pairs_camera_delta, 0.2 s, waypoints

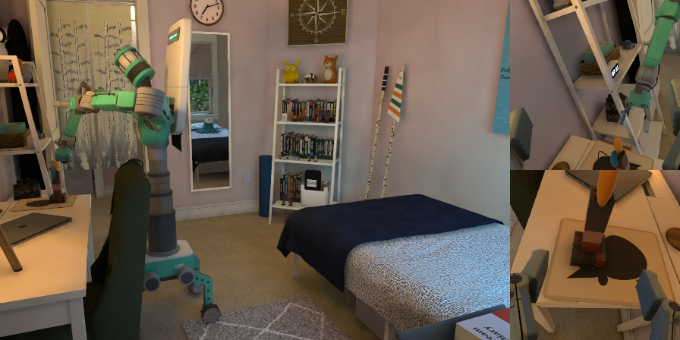R -1016 -10 2072, 20 67 -72, -97 5 -23, 84. L -845 -297 1795, -77 -6 64, 64 -9 76, 116. Base. Camera 867, 0 -98 -21

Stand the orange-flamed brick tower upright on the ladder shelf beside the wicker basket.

R: position x=+6 y=+17 z=-26 rotation rx=-0.9 ry=-4.5 rz=-0.5 | L: position x=+1 y=+0 z=-1 rotation rx=-0.1 ry=+0.0 rz=+0.1 | base forward=+0 left=+1 turn_left=+0.0
